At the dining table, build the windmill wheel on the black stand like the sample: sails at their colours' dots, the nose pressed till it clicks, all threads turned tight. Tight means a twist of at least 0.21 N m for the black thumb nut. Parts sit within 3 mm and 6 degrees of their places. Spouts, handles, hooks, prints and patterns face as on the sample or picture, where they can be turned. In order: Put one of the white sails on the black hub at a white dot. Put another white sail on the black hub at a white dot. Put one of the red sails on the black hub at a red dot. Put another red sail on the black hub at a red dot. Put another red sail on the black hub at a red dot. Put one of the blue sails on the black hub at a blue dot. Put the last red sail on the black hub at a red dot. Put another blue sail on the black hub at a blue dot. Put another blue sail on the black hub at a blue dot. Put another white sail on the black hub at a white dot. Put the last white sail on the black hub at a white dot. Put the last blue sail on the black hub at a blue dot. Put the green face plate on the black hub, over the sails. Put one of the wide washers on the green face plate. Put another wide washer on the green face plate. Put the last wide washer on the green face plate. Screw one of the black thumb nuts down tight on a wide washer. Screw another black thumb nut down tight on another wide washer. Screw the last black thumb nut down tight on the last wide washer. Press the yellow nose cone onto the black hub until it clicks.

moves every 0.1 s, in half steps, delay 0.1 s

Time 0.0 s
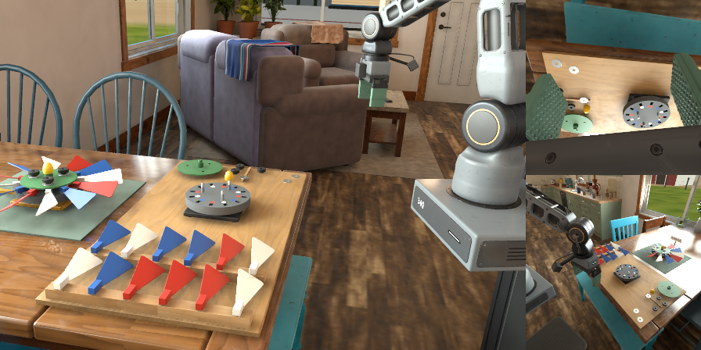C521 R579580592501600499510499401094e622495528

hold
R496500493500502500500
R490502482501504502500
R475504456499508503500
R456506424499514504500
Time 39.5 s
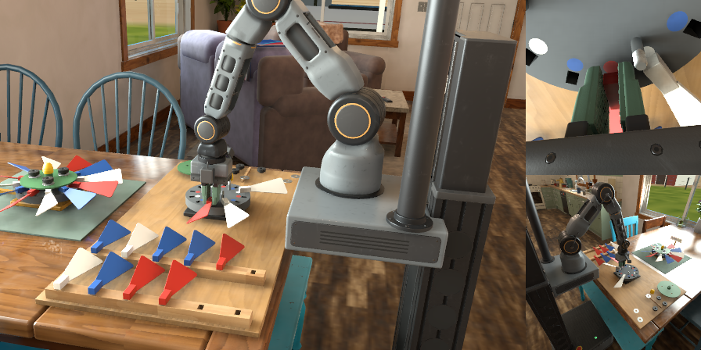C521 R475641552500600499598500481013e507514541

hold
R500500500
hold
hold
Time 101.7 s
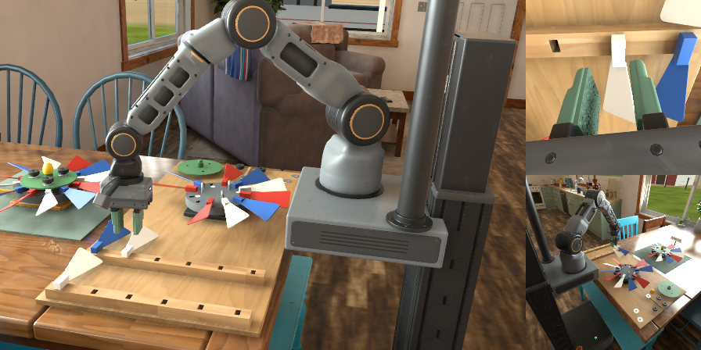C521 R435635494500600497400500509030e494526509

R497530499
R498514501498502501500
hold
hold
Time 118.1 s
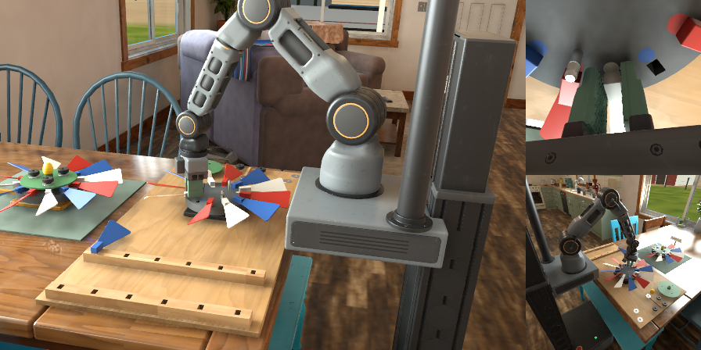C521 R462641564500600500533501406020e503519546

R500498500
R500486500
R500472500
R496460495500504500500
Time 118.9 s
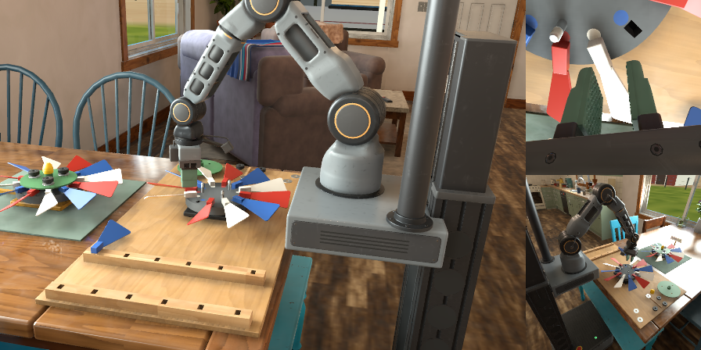C521 R456632555500600501508501400030e505515539

R431500395497592499500
R428500391497596499500
R427500389497598499500
R427500389497598499500
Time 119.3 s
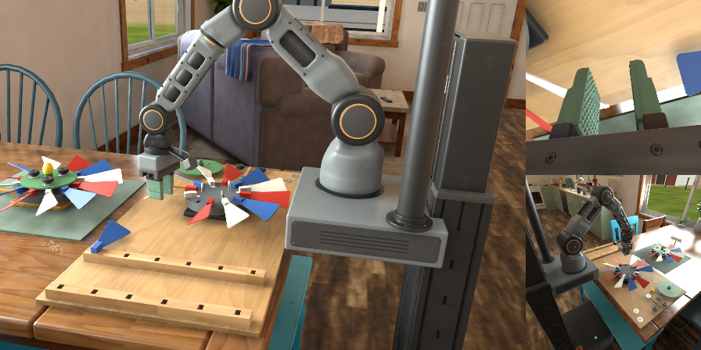C521 R443632535502600500450500413030e500518531

R427500389498598501500
R427500389498598501500
R430504391496596499500
R432512398496592501500
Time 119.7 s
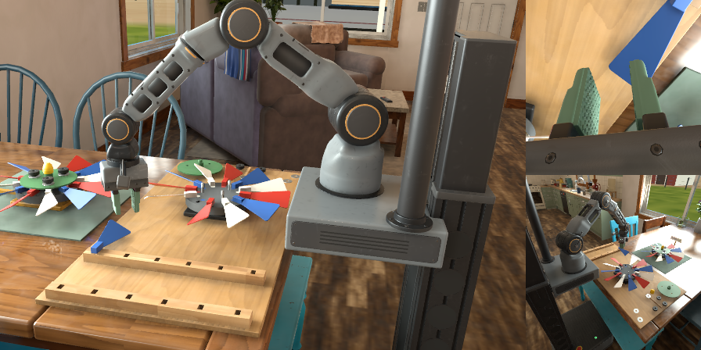C521 R428632512501600498405501467030e493526519

R440524410496580501500
R461540441498552501500
R480548471498526501500
R491538492498510501500
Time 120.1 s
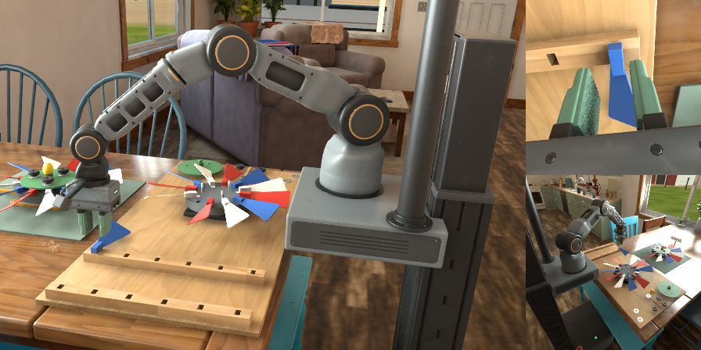C521 R417640496500600497401501516030e485541510

R497520499
hold
hold
hold
R500510500501500502500
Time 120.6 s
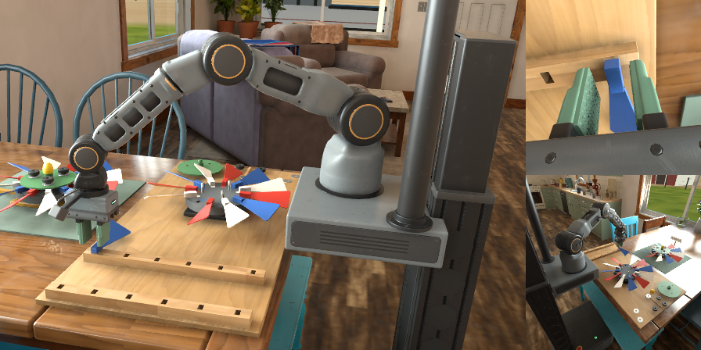C521 R417642496500600496402501518030e484543510

R500520500
R502526499
R502522499500502500470
R502514499
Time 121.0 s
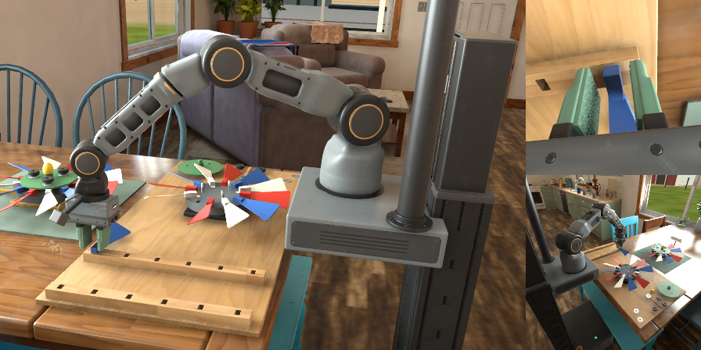C521 R417646496499600497402500518030e484544509

hold
hold
hold
R500500500
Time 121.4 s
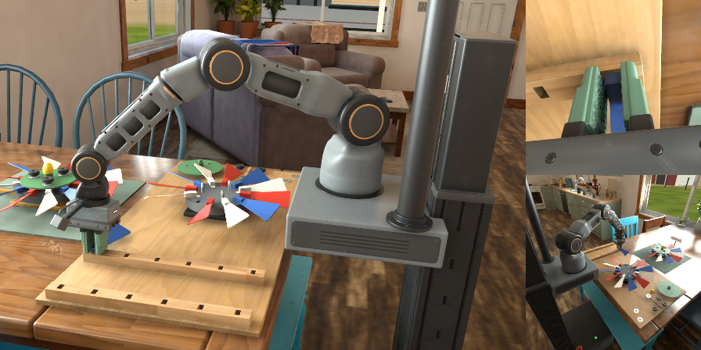C521 R417647496499600497402500519014e483545509

hold
R500496500
R500488500
R501478502
R501466502
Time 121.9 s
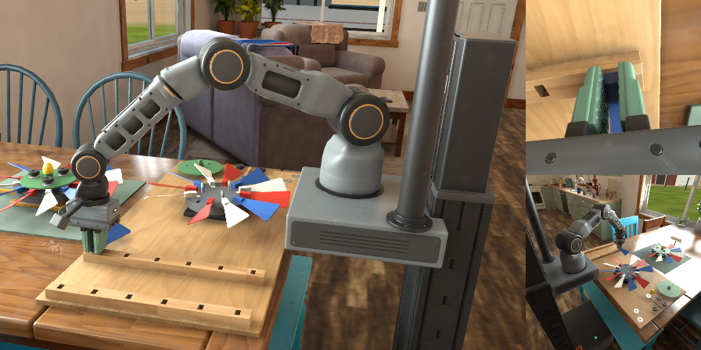C521 R417647496499600497402500519013e484545509

R501446502
R501428502500498500500
R510428511500486500500
R522444527502470499500
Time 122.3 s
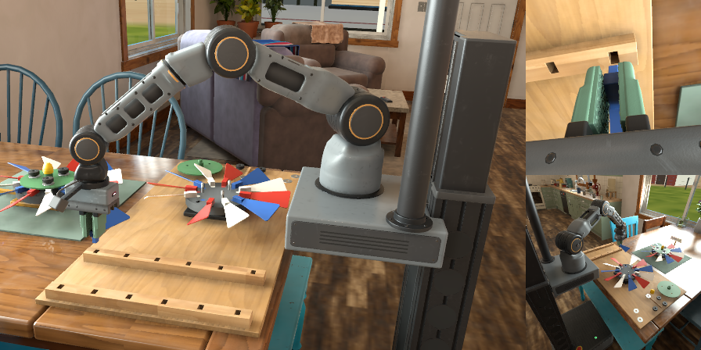C521 R417635496499600497402499518013e487538510

R537468549502442499500
R555490568502416499500
R565500580502402499500
R568500583503400501500
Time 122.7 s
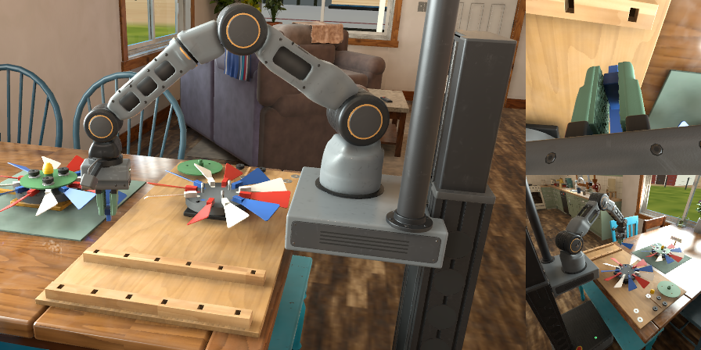C521 R425628505500600497403499478013e492527515

R568500583503398501500
R566500583503398501500
R565500581502398499500
R568500583503396501500
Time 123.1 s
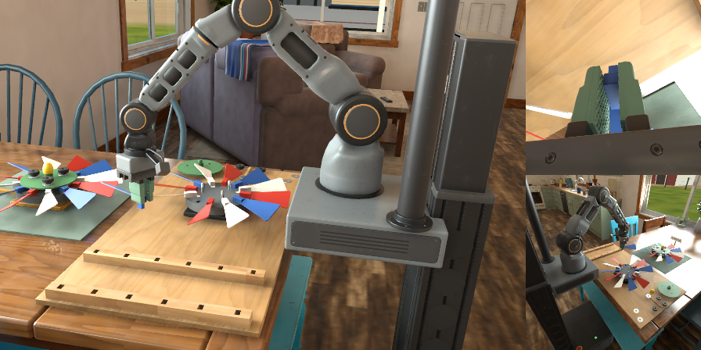C521 R439628523500600498443499418013e499518523

R566500583503396501500
R566500583503398501500
R565500581503398501500
R565502580502400499500
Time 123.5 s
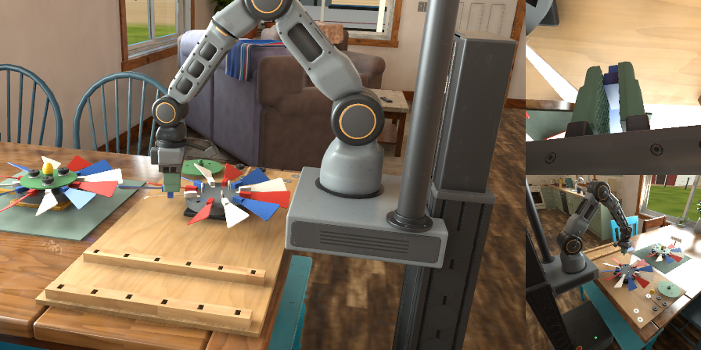C521 R454628541500600499516499401013e507512532

R555512570502412499500
R541524552502434499500
R523534530502462499500
R508540512500484500500
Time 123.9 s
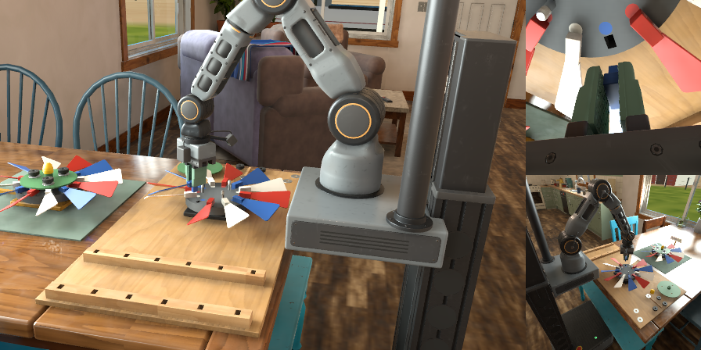C521 R466630555500600499571499429013e511510539

R501530502
R500514500
R500504500
hold
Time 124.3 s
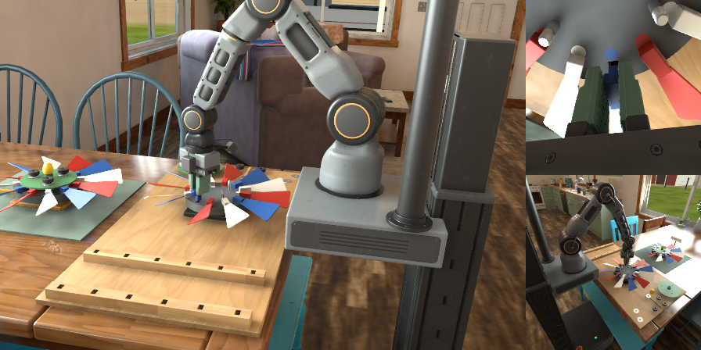C521 R467636556501600499576499435013e508513541

hold
hold
hold
R501500502501500502500
R501502502503500501500
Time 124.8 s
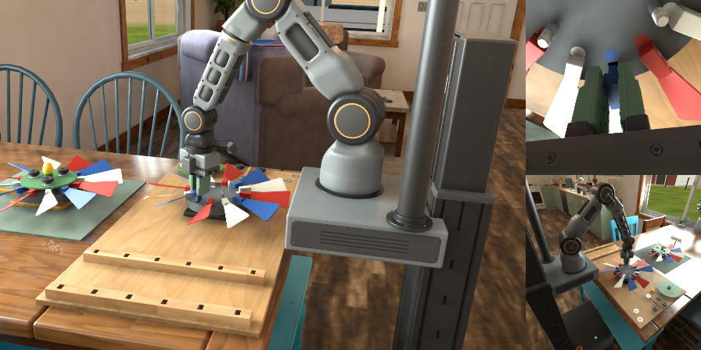C521 R467636556501600499576499435013e507514541

R501506502
R500510500
R500512500
R500512500
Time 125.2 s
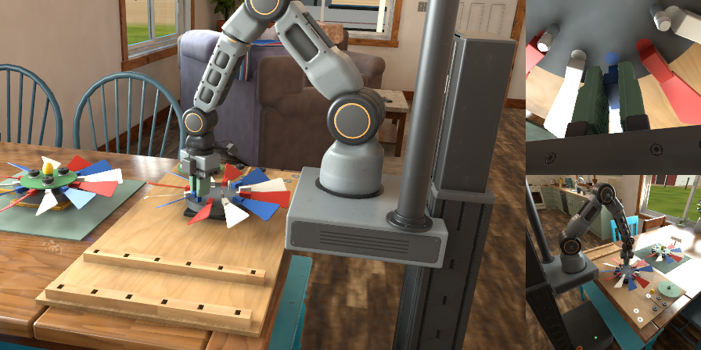C521 R467638556500600500576500435013e507514541

R500514500
R500514500
R500514500
R501516502
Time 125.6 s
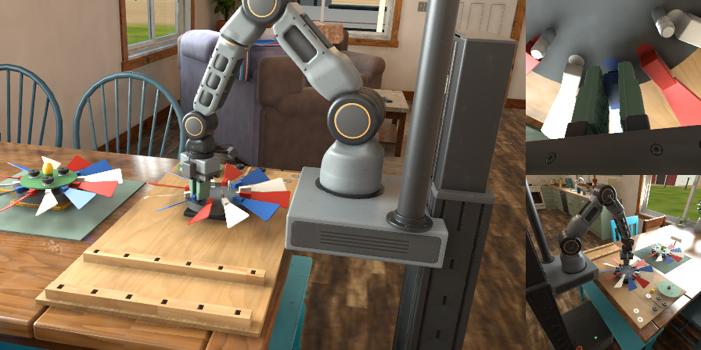C521 R467640556500600500576500435013e505515542

R501514502
hold
hold
R500500500
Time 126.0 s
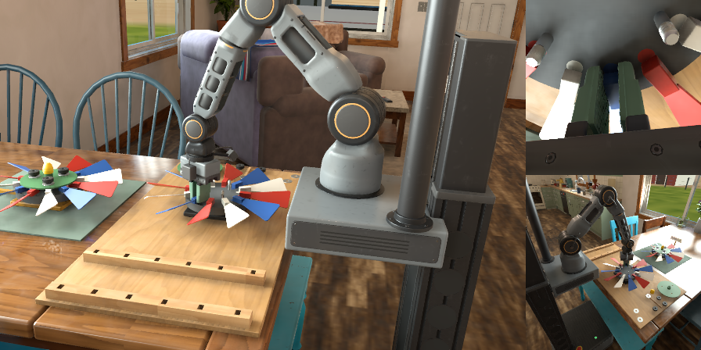C521 R467642556500600500576500435013e504517542

hold
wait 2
R500500500500500500510
R500500500500500500507
hold
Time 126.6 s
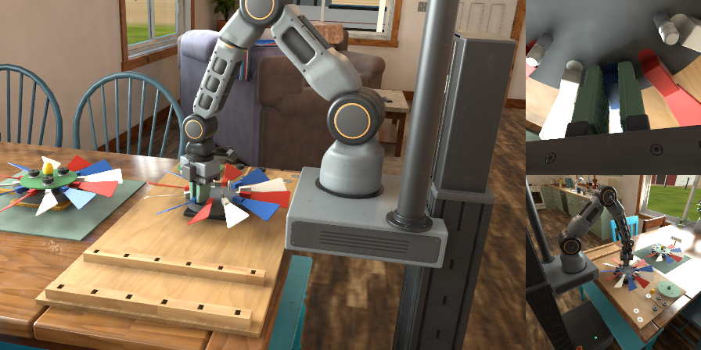C521 R467642556500600500576500435013e504517542

hold
hold
hold
R500498500
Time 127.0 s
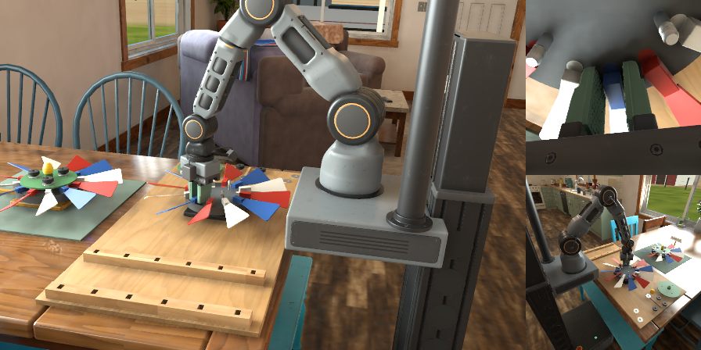C521 R467642556500600500576500435020e504517542

R500486500
R499472503500500500516
R499458511500504500500
R498454526500510500500
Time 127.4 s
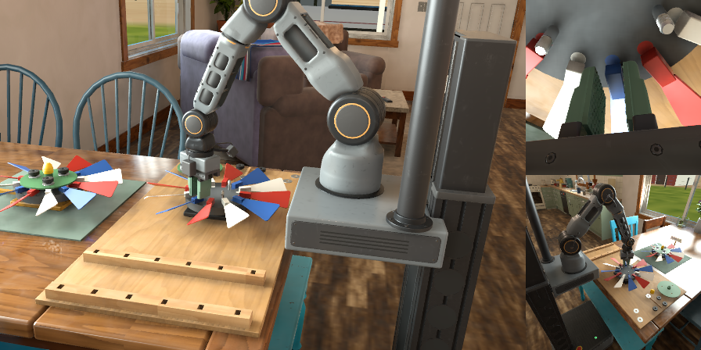C521 R467638557500600500576500434020e506515541

R493468561500522500500
R488488597500532500500
R488500620500540500500
R486500629500544500500
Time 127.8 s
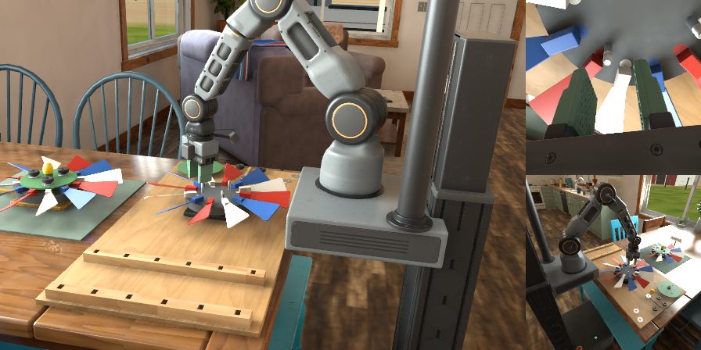C521 R465632575500600500559500419036e510515549

R486500629500546500500
R485502632500546500500
R486500629500544500500
R487500631502546499500
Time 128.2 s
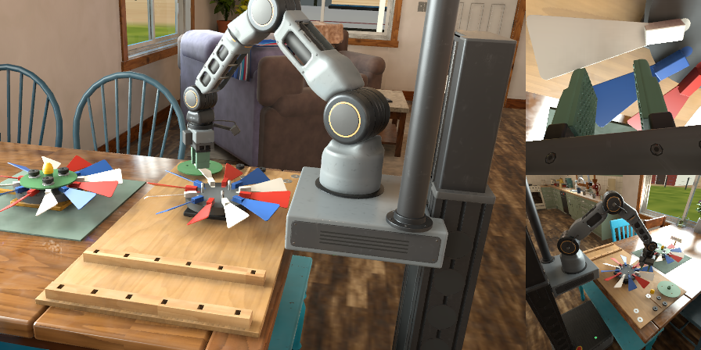C521 R462632600500600500533500406036e509521560

R485500632503546501500
R485502632501546502500
R485506625500544500500
R488516614502540499500
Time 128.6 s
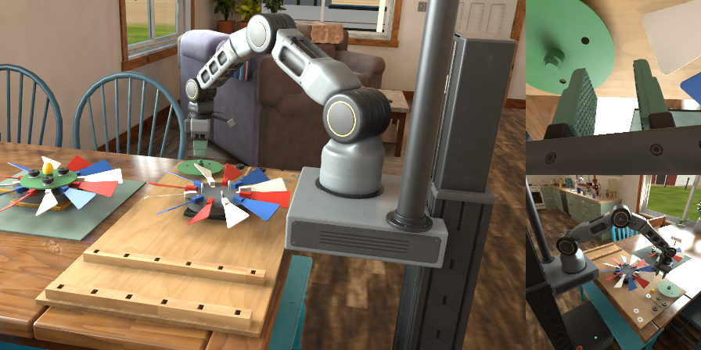C521 R459633631500600499496499400036e508540576

R489536582502528499500
R493548549501518502500
R496542520
R497524505
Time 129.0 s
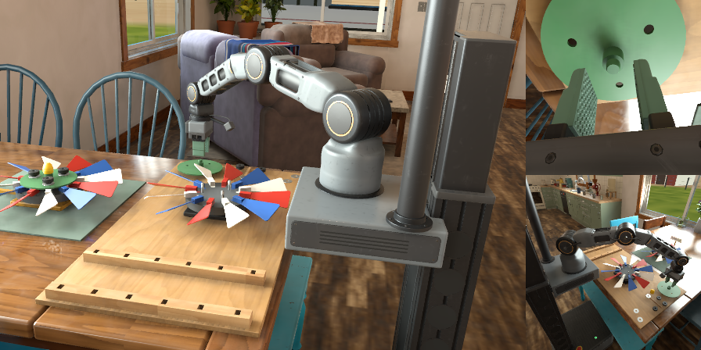C521 R458641643500600499481499402036e507558582

R498510501
hold
hold
hold
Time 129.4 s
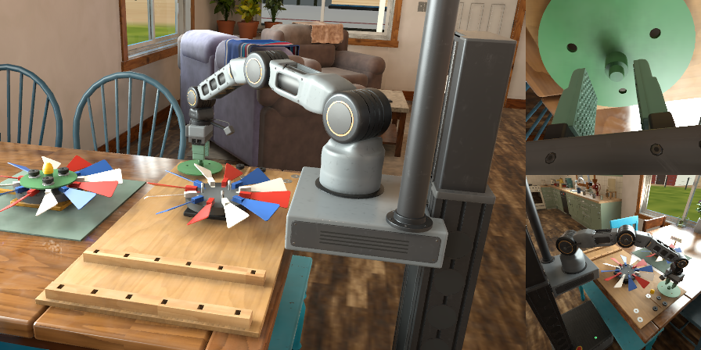C521 R458642643500600500481500402036e507559583

R499510498
R497524499
R497536499
R497536499
R497524499
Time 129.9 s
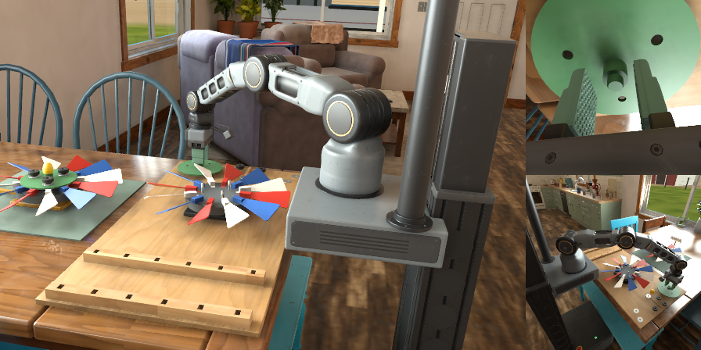C521 R458646643500600500481500402036e507562583

R499510498500498500464
R500500500
hold
hold
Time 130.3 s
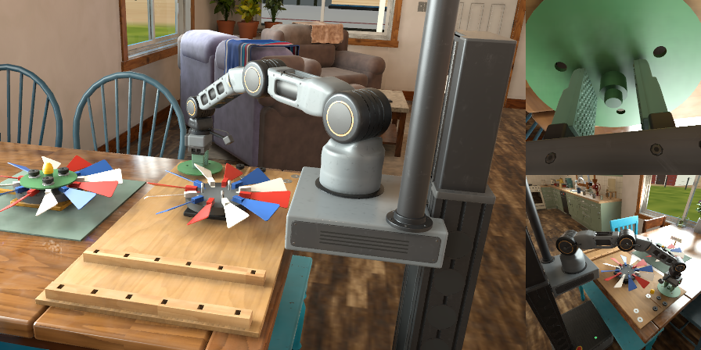C521 R457650643500600500482500402032e507564583

hold
hold
R500498500
R500492500
R500480500
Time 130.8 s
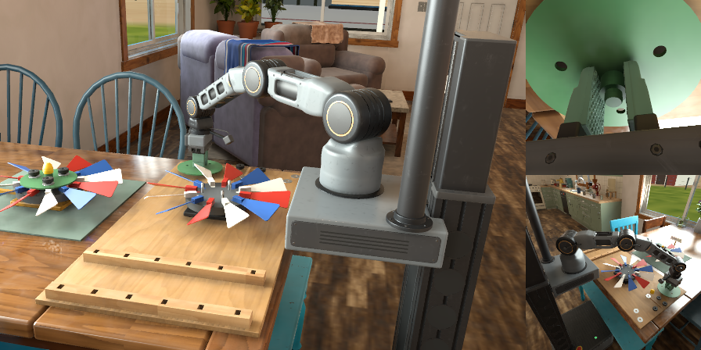C521 R457650643500600500482500402021e507564583

R500452500
R501430497
R503420491
R507430477
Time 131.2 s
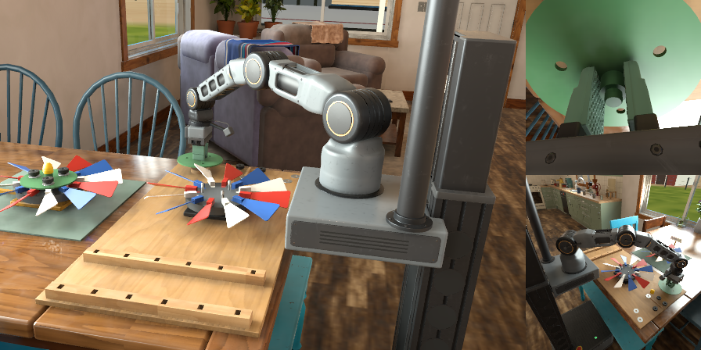C521 R458641643500600500482500402021e507557582

R514454442
R524476408
R533490384
R536498376499502498500
